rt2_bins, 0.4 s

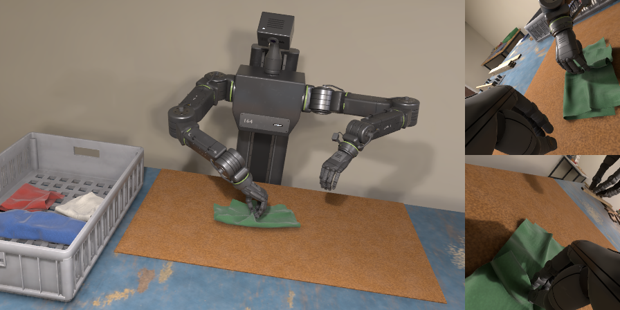R 553 17 22, 0 2 -100, -20 98 2, 0, tips 14 32 104, 21 42 106, 4 41 105, -11 40 103, -24 42 93. L 499 228 128, 8 -7 -99, -77 63 -11, 5, tips 13 -30 105, 17 -47 106, 3 -48 105, -10 -48 103, -23 -50 92. Base. Camera 1864 26 807, -91 -7 -41, -12 99 10

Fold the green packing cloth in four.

0 128 128 128 128 128 128 66 127 97 131 129 156 130 128 152 128 128 149 127 129 149 127 128 128 128 128 128 128 240 128 128 128 128 128 128 128 128 128 128 128 128 128 128 128 128 128 128
